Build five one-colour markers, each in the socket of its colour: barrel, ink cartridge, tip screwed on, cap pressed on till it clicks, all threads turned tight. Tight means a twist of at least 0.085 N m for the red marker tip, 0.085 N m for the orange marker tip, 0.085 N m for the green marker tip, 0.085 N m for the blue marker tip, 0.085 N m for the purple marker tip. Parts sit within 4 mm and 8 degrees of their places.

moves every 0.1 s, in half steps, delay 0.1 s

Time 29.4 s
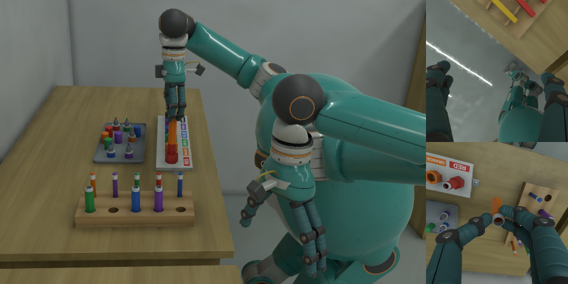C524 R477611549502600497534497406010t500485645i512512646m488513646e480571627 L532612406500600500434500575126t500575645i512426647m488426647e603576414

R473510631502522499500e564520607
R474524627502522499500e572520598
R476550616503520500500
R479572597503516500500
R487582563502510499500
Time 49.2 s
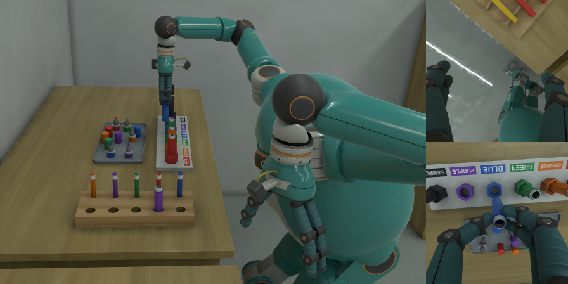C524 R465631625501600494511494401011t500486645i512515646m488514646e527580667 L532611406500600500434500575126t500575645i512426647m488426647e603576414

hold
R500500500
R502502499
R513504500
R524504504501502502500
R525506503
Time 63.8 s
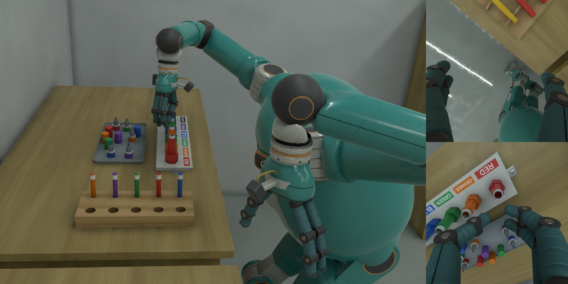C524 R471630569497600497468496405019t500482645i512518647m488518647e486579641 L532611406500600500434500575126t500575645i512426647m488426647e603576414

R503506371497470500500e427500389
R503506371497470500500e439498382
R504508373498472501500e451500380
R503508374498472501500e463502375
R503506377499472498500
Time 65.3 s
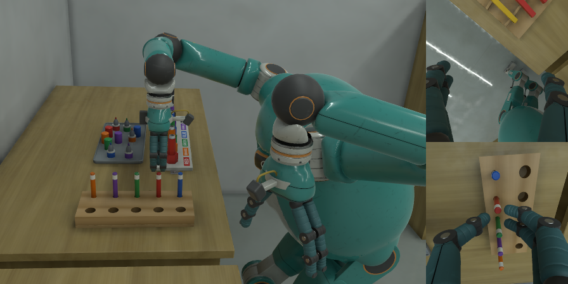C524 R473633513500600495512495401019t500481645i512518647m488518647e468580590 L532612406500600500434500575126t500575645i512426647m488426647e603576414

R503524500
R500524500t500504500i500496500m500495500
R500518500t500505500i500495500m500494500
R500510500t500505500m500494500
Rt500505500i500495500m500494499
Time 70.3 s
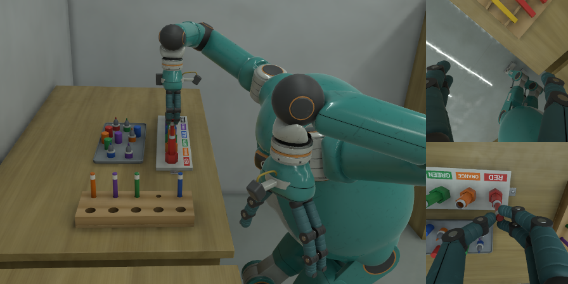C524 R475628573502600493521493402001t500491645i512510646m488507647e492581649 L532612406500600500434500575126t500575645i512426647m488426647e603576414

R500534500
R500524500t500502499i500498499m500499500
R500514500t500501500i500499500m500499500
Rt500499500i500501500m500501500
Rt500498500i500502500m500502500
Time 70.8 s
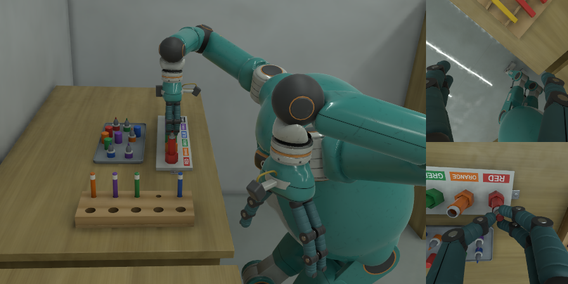C524 R475636573502600493521493402001t500490646i512511647m488507647e492584650 L532612406500600500434500575126t500575645i512426647m488426647e603576414

R499496498t500496500i500503500m500504500
R490480488500504500500t500495500i500504500m500505500
R480464470500508500500t500492500i500509500m500511500
R462466441500514500500t500494500m500510500
R446476415501522502500i500503500m500506500
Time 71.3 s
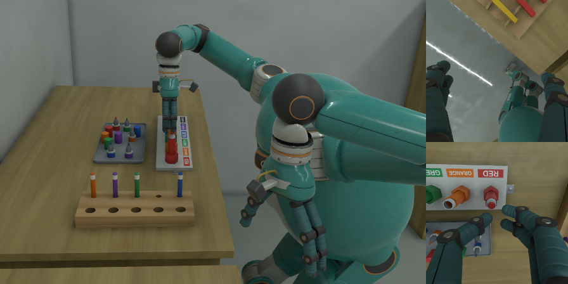C524 R472631569502600493516493402015t500483646i512517647m488514647e490583647 L532611406500600500434500575126t500575645i512426647m488426647e603576414

R437490401501526502500
R435500398501526502500e441496396
R434506397501526502500e451496396
R434508397500526503500e460500394
R434512397498526501500e468502392
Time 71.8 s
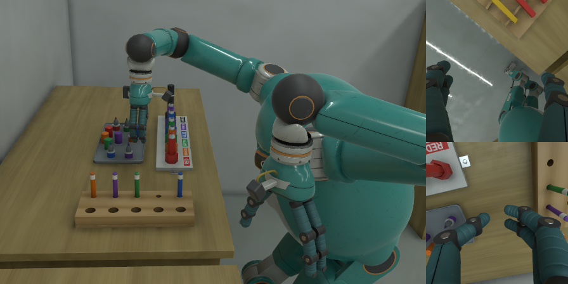C524 R455629542500600495493495400020t500481646i512518647m488518647e473582620 L532611406500600500434500575126t500575645i512426647m488426647e603576414

R432512398498526501500
R432510398500526503500
R436512403500526503500
R445510416500522503500
R458508436500516503500
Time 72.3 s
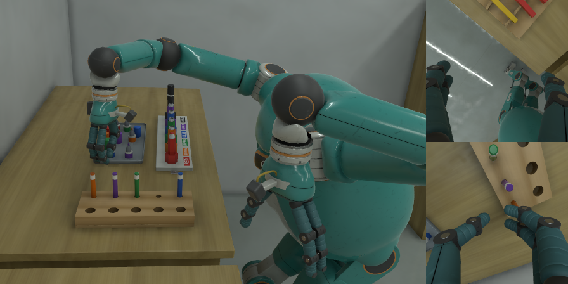C524 R438632514499600495469495405020t500481646i512518647m488518647e467583589 L532612406500600500434500575126t500575645i512426647m488426647e603576414

R475504466500508503500
hold
hold
hold
R500510497497500500500
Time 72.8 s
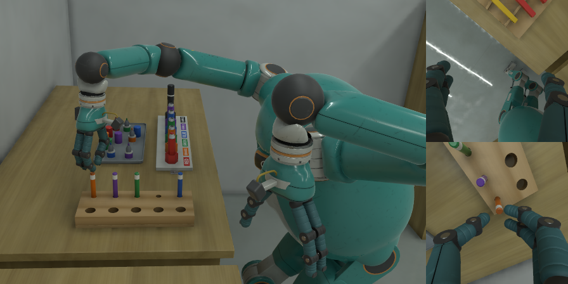C524 R434633508498600496464495407020t500481646i512518647m488518647e469585577 L532611406500600500434500575126t500575645i512426647m488426647e603576414

R500518497
R500524500
R500526500t500505500i500496500m500496500
R500520500i500495500m500495500
R500510500t500505500i500495500m500495500
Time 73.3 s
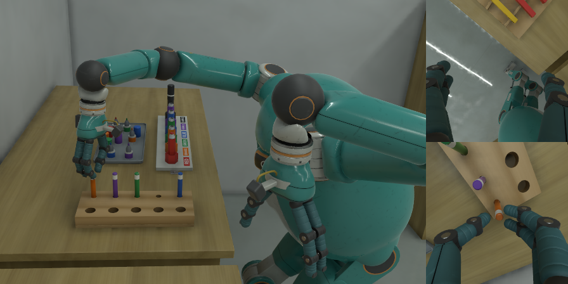C524 R434639508498600494464494407014t500484646i512516647m488516647e468588578 L532612406500600500434500575126t500575645i512426647m488426647e603576414

Rt500505500i500495500m500495500e500496503
Rt500505500i500495500m500495500
Rt500505500i500495500m500495500
Rt500505500i500495500m500495500
Rt500501500i500495500m500499500
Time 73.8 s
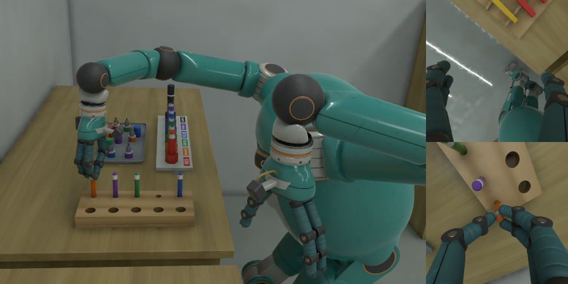C524 R434639508498600494464494407002t500490646i512510647m488510647e468587578 L532612406500600500434500575126t500575645i512426647m488426647e603576414

Rt500502499i500499499m500498499
Rt500505498i500497498m500496498
Rt500506497i500497498
hold
Rm500496499
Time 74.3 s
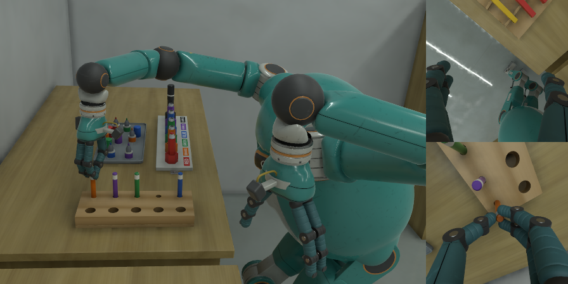C524 R434639508498600494464494407000t500492645i512509646m488509647e468587578 L532612406500600500434500575126t500575645i512426647m488426647e603576414

R499494498
R499466498
R501438502
R507434512500498500500
R513444528500496500500
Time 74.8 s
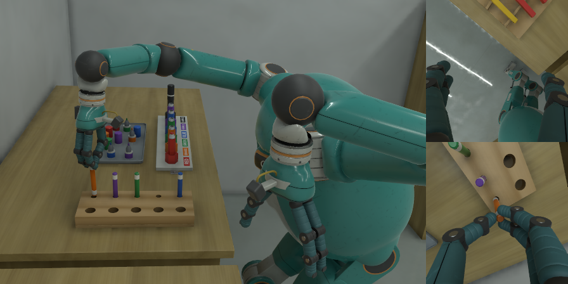C524 R434629509498600494464494407000t500492645i512509646m488509647e469583578 L532612406500600500434500575126t500575645i512426647m488426647e603576414

R525458559500494500500e499472568
R536466589500490500500e500472601
R543472607500488500500
R547478611502486499500
R548484613502486499500
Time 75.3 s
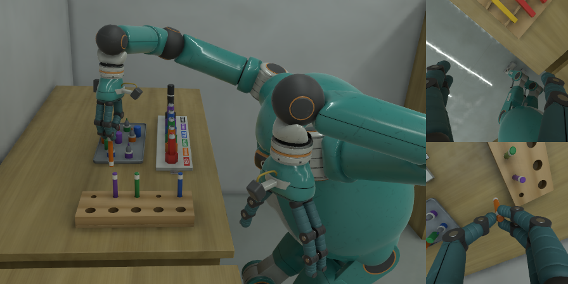C524 R442620529497600494472493404000t500492645i512509646m488509647e469577598 L532612406500600500434500575126t500575645i512426647m488426647e603576414

R548486613500486497500
R548490616500486497500e541498614
R548490616502488499500e550498609
R548490613502488499500e558500603
R548490613502486499500e568500599
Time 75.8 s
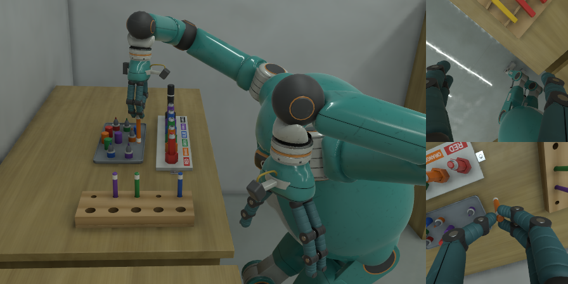C524 R455617560498600494484494401000t500492645i512509646m488509647e479577629 L532612406500600500434500575126t500575645i512426647m488426647e603576414

R548488613500486497500
R547490611500486497500
R539490592502488499500
R528492570502492499500
R516496539
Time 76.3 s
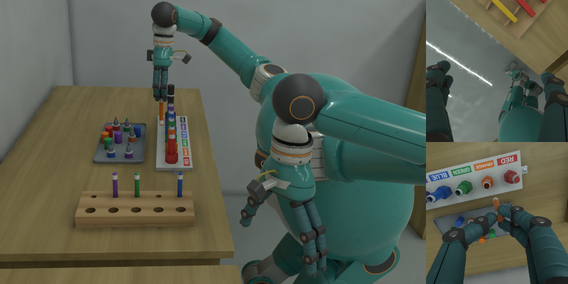C524 R467614588499600494496494400000t500492645i512509646m488509647e499578653 L532611406500600500434500575126t500575645i512426647m488426647e603576414

hold
hold
hold
hold
R514500501498500501500
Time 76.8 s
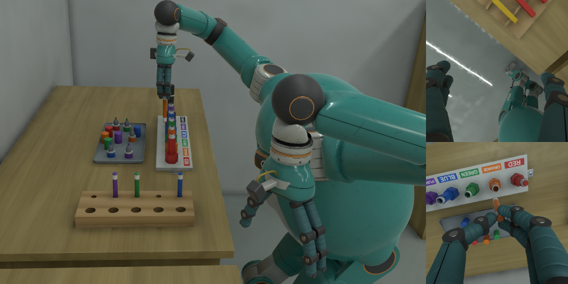C524 R468614591499600494497494400000t500492645i512509646m488509647e503578657 L532612406500600500434500575126t500575645i512426647m488426647e603576414

R528502500494500502500
R528506500494500502500
R518508500496500501500
R508510501
R503512500
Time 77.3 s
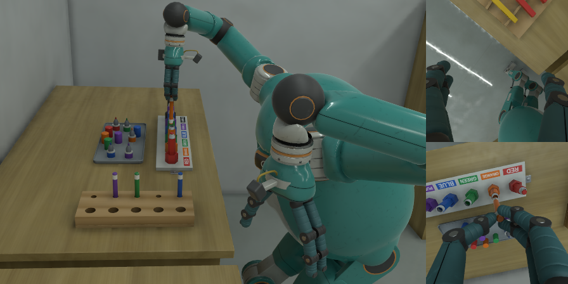C524 R474615591498600491497491400000t500492645i512509646m488509647e508578660 L532612406500600500434500575126t500575645i512426647m488426647e603576414

R500516500
R500516500
R500512500
hold
hold
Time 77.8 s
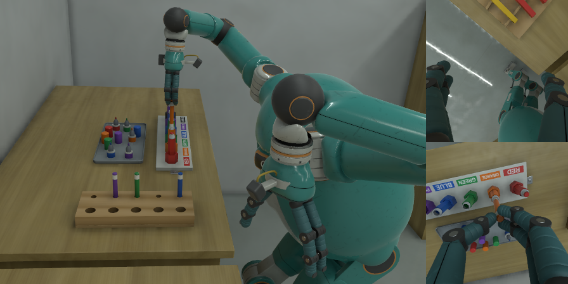C524 R474618591498600491497491400000t500492645i512509646m488509647e509579660 L532612406500600500434500575126t500575645i512426647m488426647e603576414

hold
R500512500
R500528500
R500542500
R500552500
R500554500
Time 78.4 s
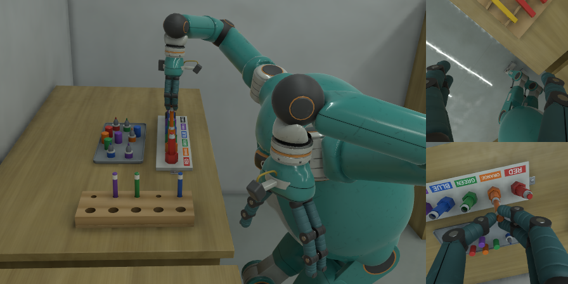C524 R474624591498600491497491400000t500492645i512509646m488509647e510580661 L532612406500600500434500575126t500575645i512426647m488426647e603576414

R500548500
R500536500
R500522500
R500512500t500501499i500500499m500500499
Rt500494500i500505500m500505500
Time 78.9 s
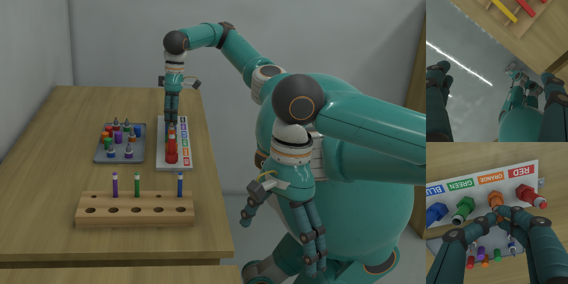C524 R474635591498600491497491400000t500492645i512509646m488509647e511582662 L532612406500600500434500575126t500575645i512426647m488426647e603576414

Rt500490500i500509500m500509500
R500496500t500490500i500509500m500509500
R499478496i500508500m500508500
R496460483
R490464446i500501500m500501500e445488465
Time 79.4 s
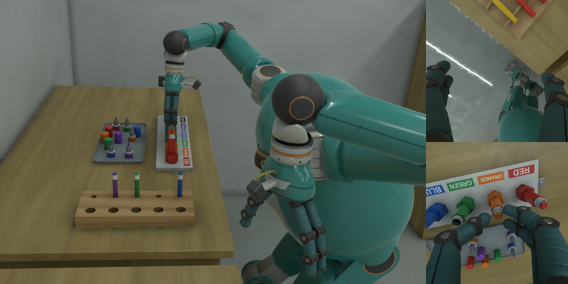C524 R474634591498600491497490400019t500481645i512518646m488517647e510582662 L532611406500600500434500575126t500575645i512426647m488426647e603576414

R483478410502500499500
R479492383
R476502370502502499500m500499500
R477506367503502500500
R477510367e417496376
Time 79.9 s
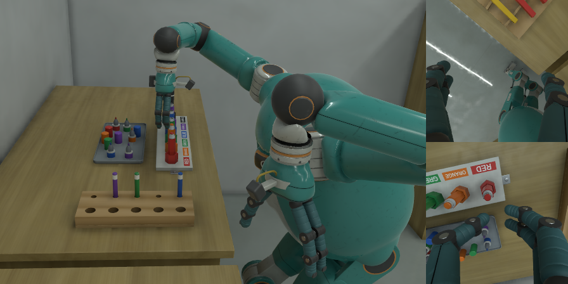C524 R469629566499600492497492400021t500480645i512519646m488519647e487581643 L532612406500600500434500575126t500575645i512426647m488426647e603576414

R477512367500502500500e434496375
R477512367500502500500e448500372
R477514367e459504368
R477512371501500502500e473506372
R483512390e486504388
